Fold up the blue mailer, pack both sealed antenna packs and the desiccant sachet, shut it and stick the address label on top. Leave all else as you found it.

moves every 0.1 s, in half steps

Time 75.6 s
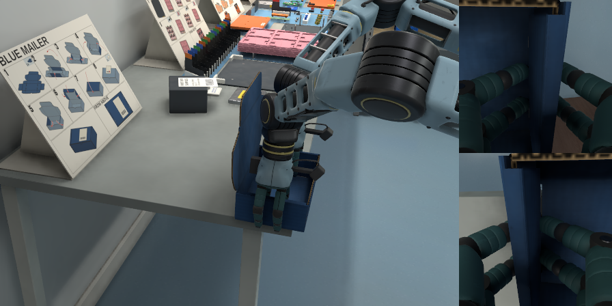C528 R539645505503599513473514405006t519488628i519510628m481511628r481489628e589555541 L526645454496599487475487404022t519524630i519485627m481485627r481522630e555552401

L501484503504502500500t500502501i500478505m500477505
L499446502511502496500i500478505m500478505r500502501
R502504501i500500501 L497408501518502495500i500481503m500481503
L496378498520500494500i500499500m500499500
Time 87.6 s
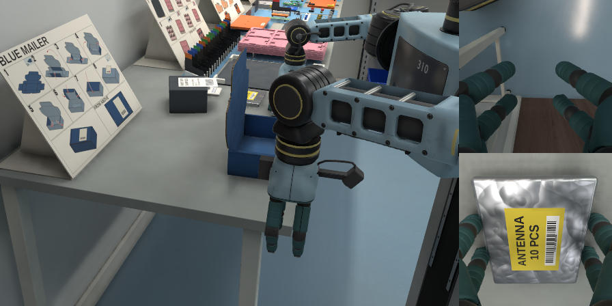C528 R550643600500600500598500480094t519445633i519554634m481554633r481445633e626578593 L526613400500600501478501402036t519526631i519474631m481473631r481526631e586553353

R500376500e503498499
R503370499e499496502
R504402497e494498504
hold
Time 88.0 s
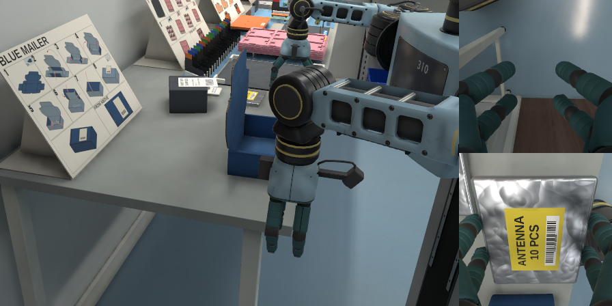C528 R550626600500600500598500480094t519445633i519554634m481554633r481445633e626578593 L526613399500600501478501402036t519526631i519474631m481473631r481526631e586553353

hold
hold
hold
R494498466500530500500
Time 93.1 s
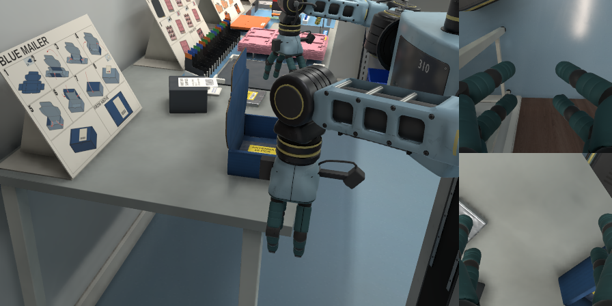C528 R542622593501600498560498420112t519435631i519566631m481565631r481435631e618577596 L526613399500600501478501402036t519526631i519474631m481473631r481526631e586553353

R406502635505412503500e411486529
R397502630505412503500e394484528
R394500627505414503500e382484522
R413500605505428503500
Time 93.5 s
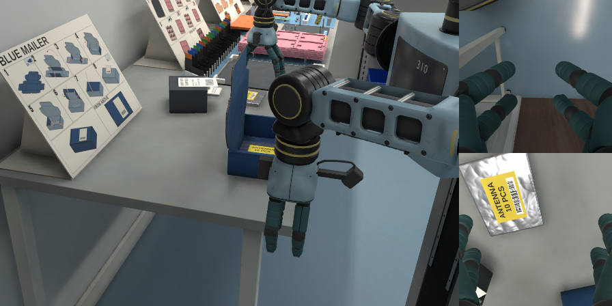C528 R525622614501600498591498459112t519435631i519566631m481565631r481435631e602574601 L526613400500600501478501402036t519526631i519474631m481473631r481526631e586553353

R445498565505454503500
hold
hold
hold
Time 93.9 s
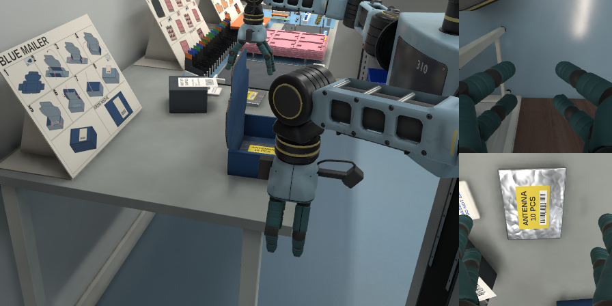C528 R520622620500600500596499472112t519435631i519566631m481565631r481435631e594573601 L526613400500600501478501402036t519526631i519474631m481473631r481526631e587553353

R502498501
R500500500500500500500
hold
hold
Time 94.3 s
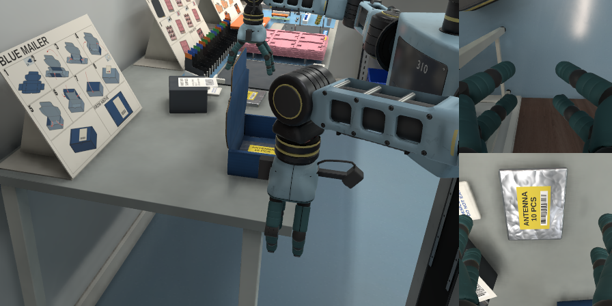C528 R520622620500600500596500472112t519435631i519566631m481565631r481435631e594573601 L526613400500600501478501402036t519526631i519474631m481473631r481526631e587553353

R502534501500498500500i500499500m500499500r500501500
R499570502500496500500t500501500
R499596502
R499596502
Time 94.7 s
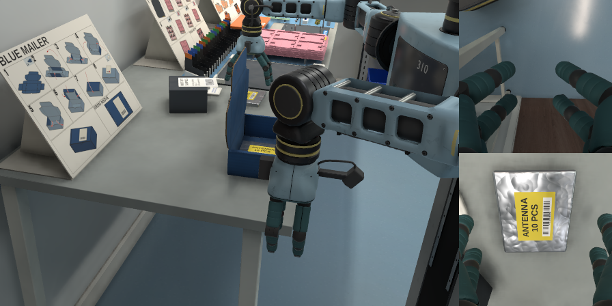C528 R519633620501600500596499474112t519436631i519565631m481564631r481436631e593573601 L526613400500600501478501402036t519526631i519474631m481473631r481526631e587553353

R502588501501498503500
R503574499
R503550499
hold
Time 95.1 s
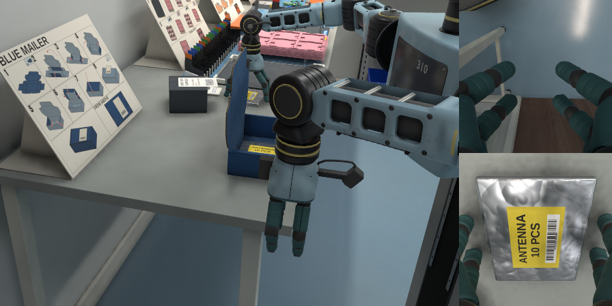C528 R519645621500600500597500474112t519436631i519565631m481564631r481436631e592573601 L526613400500600501478501402036t519526631i519474631m481473631r481526631e587553353

hold
R503500499500500500500t500506500i500495500m500494500r500505500
Rt500512500i500489500m500488500r500511500
Rt500511500i500489500m500488500r500511500
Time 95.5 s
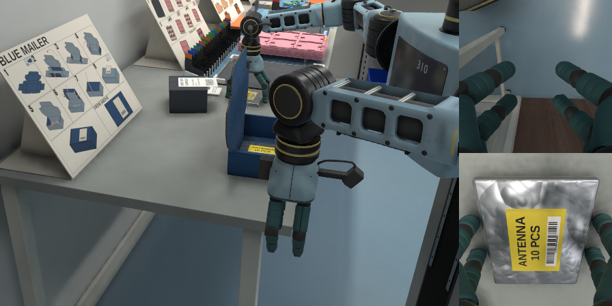C528 R519645621500600500597500474103t519442632i519560632m481559631r481440632e592573601 L526613400500600501478501402036t519526631i519474631m481473631r481526631e587553353

Rt500511500i500489500m500489500r500511500
Rt499500500i500501500m500499500r500499500
Rt500505501i500492502m500491502r500507502
Rt500510502i500483503m500482503r500515503
Rt500515501i500477502m500476502r500522502
R501490498
R501454498
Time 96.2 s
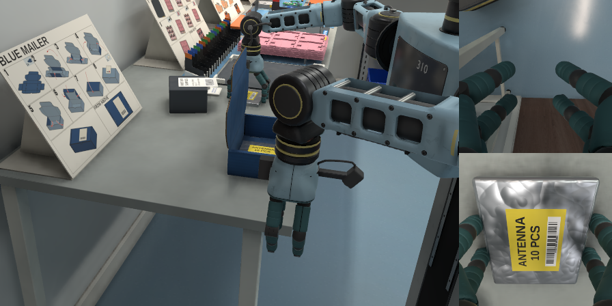C528 R519645621500600500597500474093t519446631i519555632m481554631r481445632e592573601 L526613400500600501478501402036t519526631i519474631m481473631r481526631e587553353

R501410498e510504498
R501374498
R503368499
R503402499
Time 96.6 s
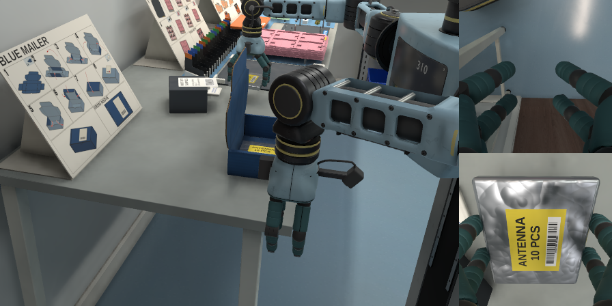C528 R519629621499600500597500474093t518446631i519555632m481554631r481446632e594574601 L526613400500600500478501402036t519526631i519474631m481473631r481526631e587554353

R503446499
hold
hold
hold
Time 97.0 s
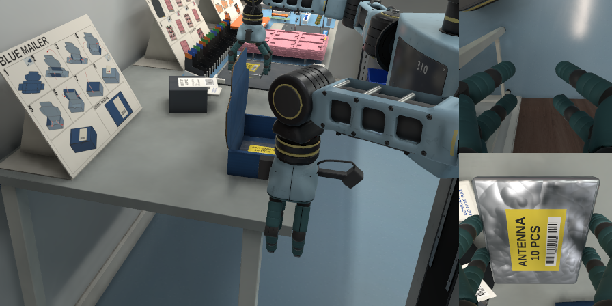C528 R519622621500600500597500474093t518446631i519555632m481554631r481446632e593573601 L526613400500600501478501402036t519526631i519474631m481473631r481526631e587554353

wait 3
R501496498
hold
hold
R533498463500524500500
R565498427500548500500e574514493
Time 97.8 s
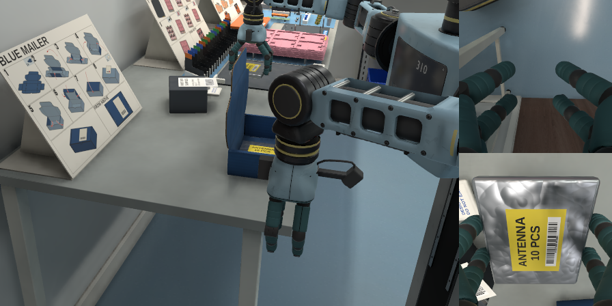C528 R520622620500600500596500472093t518446631i519555632m481554631r481446632e594573601 L526613400500600501478501402036t519526631i519474631m481473631r481526631e587554353

R592498398500568500500
R599496388500576500500
R600498386498578499500
R597498384496578498500e589512471
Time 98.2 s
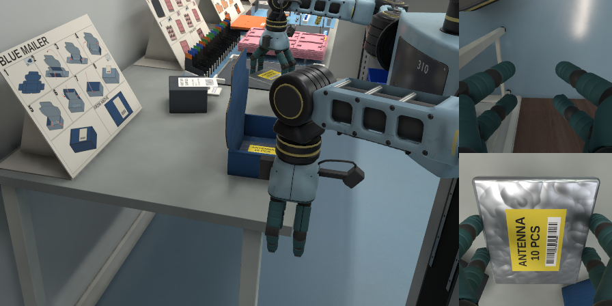C528 R537622601499600501574501433093t518446631i519555632m481554631r481446632e611575599 L526613400500600501478501402036t519526631i519474631m481473631r481526631e587553353

R581498379494578495500e569514475
R561494372493580492500e535510486
R526490364489580481500e478498509
R498486360486578473500e425488527
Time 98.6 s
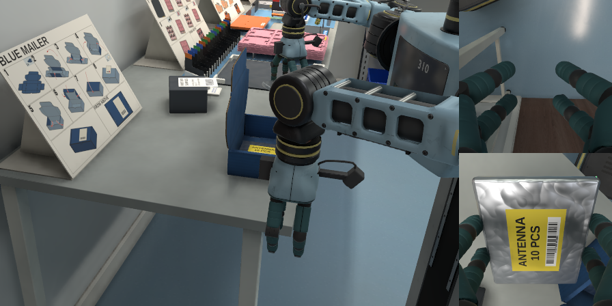C528 R546621580504600497537496407093t518446631i519555632m481554631r481446632e619577596 L526613399500600501478501402036t519526631i519474631m481473631r481526631e586553353

R477484356489578468500e382482535
R468486357497576468500e361480532
R464488355507570470500
R463492354514560476500
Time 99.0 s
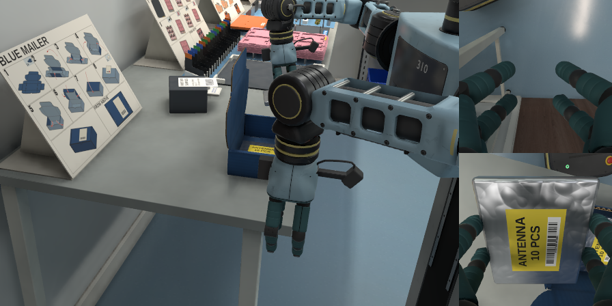C528 R541619557519598493495494400093t518446631i519555632m481554631r481446632e598574601 L526613400500600500478500402036t519526631i519474631m481473631r481526631e586553353

R455498357516542490500
R444506361517524506500
R437516366511510523500
R437530375507504532500
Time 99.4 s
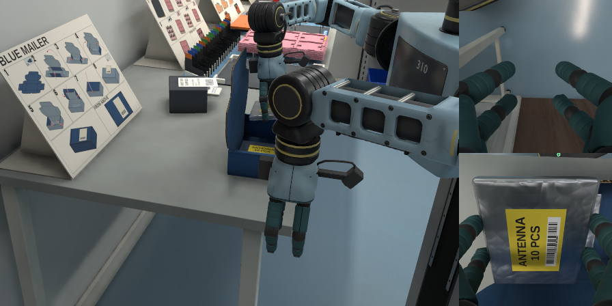C528 R531620535515599500481503402093t518446631i519555632m481554631r481446632e570571597 L526613399500600500478501402036t519526631i519474631m481473631r481526631e587553353

R452562404502500529500
R473594441499500522500
R489606473497500516500
R500598491496500514500
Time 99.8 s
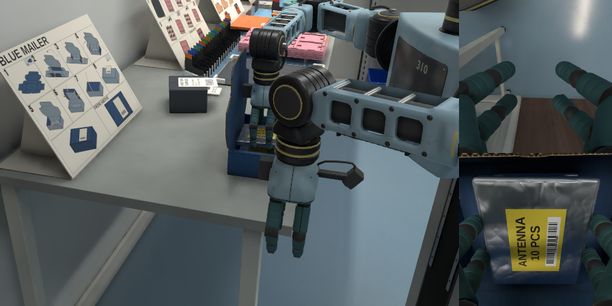C528 R526634525504600501480502402093t518446631i519555632m481554631r481446632e559573592 L526613399500600501478501402036t519526631i519474631m481473631r481526631e587553353

R503566499e504510502
hold
hold
hold
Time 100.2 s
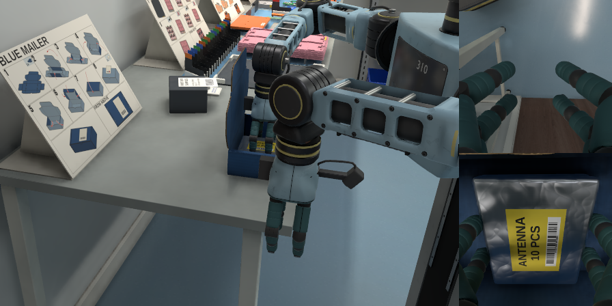C528 R526641525501600500481500402093t518446631i519555632m481554631r481446632e560575593 L526613399500600501478501402036t519526631i519474631m481473631r481526631e587553353

Rt500515502i499479502
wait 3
R502500501
hold
R501500503
hold
